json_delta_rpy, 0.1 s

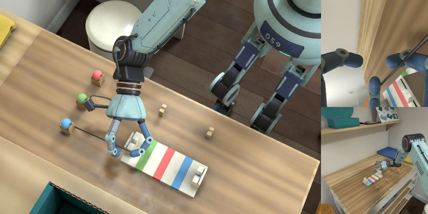R 665 -97 103, 75 52 -41, -56 15 -82, 37, tips 0 -27 132, 22 14 132, -22 13 132. Camera 898 143 1178, -34 -21 -92, -64 77 5

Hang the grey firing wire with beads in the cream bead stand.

{"arm": {"position": {"x": 0.4, "y": -2.5, "z": -1.8}}}
